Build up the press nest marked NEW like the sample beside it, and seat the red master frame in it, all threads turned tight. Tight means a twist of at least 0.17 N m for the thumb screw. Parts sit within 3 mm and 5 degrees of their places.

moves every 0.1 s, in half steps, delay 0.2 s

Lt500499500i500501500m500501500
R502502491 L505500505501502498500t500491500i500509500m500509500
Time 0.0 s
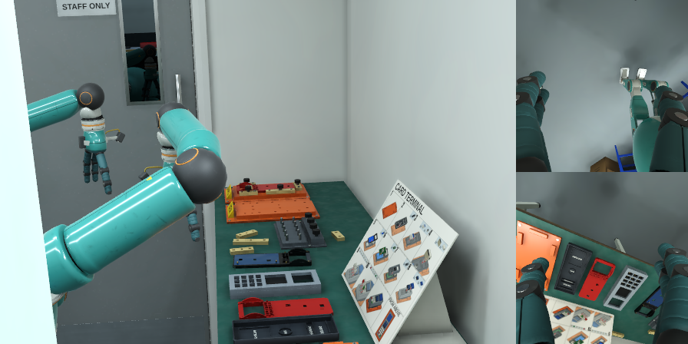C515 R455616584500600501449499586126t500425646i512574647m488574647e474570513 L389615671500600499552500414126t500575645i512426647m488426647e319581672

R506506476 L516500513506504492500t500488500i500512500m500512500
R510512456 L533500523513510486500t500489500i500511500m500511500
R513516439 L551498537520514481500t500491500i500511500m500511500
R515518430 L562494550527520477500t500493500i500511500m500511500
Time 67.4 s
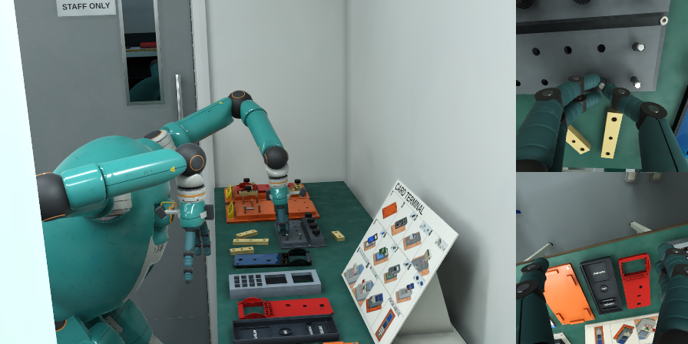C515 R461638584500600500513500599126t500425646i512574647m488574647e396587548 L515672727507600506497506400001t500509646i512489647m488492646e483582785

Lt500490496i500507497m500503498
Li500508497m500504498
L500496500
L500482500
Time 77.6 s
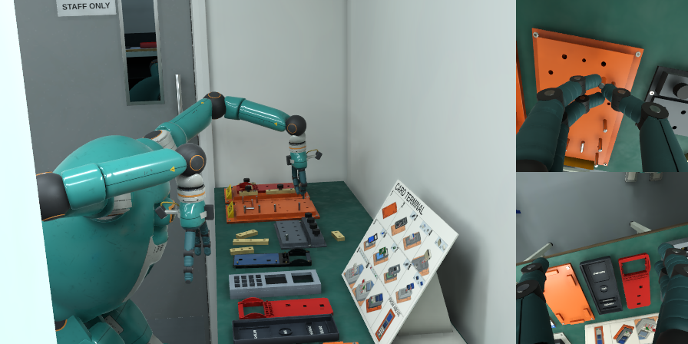C515 R461638584500600500513500599126t500425646i512574647m488574647e396587548 L533660793506599508520507402000t500508644i512491647m488497644e460585808

L507516550
L503528528500498500500
L501530512
L500526502e507500496
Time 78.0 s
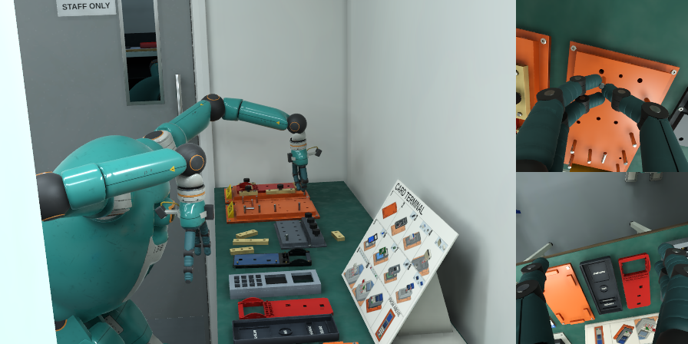C515 R461638584500600500513500599126t500425646i512574647m488574647e396587548 L534662807507599509524507403000t500508644i512491647m488497644e458587809

Le503496497
L501504498
hold
hold
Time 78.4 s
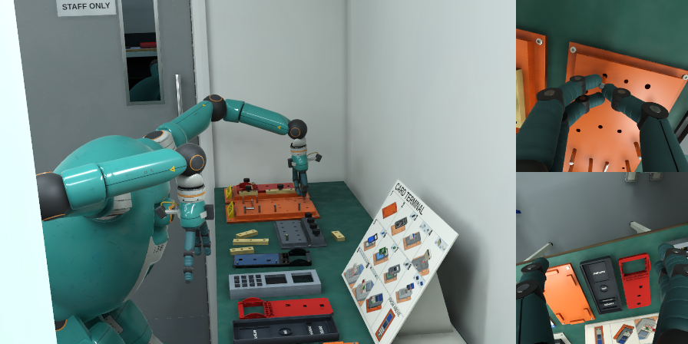C515 R461638584500600500513500599126t500425646i512574647m488574647e396587548 L534666808506599509524507403000t500508644i512491647m488497644e459588809

L502504500503510497500
L502508500505522495500
L500508500503518495500
L498506500
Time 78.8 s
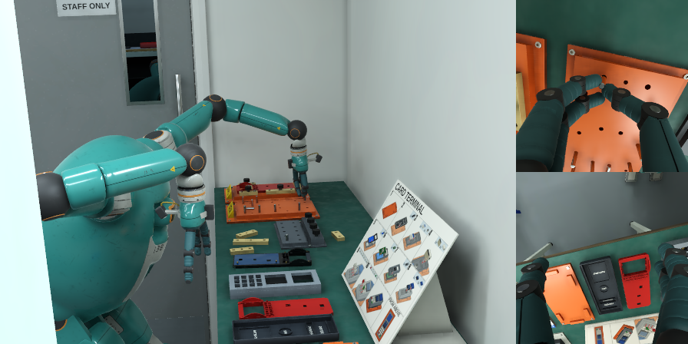C515 R461638584500600500513500599126t500425646i512574647m488574647e396587548 L535667808508599510520508402000t500508644i512491647m488497644e459588809

L498506500
L498506500
L498508500
L500506500
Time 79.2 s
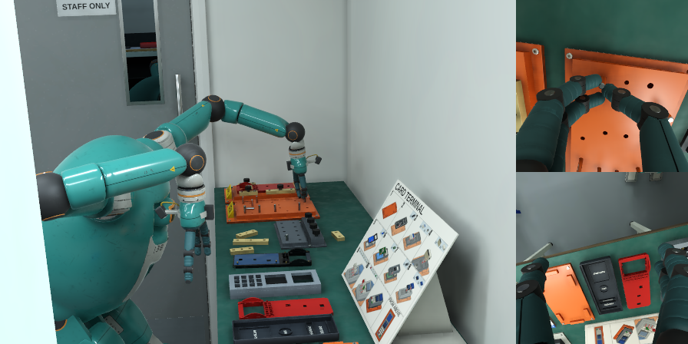C515 R461638584500600500513500599126t500425646i512574647m488574647e396587548 L534668808510599510514509401000t500508644i512491647m488497644e458588810

L500506500
hold
hold
hold
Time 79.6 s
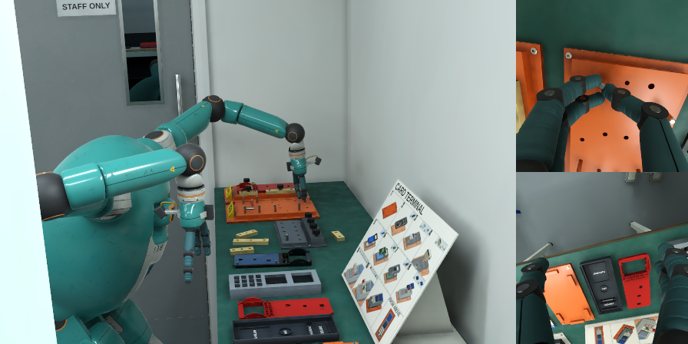C515 R461638584500600500513500599126t500425646i512574647m488574647e396587548 L534669808510599510514509401000t500508644i512492646m488497644e458588810

L500502500t500497499i500504498
L500500500t500499500i500501500m500501500
L500498500t500502500i500499500m500498500
L500496502t500503500i500498500m500497500
L500482500t500504499i500496499m500495500
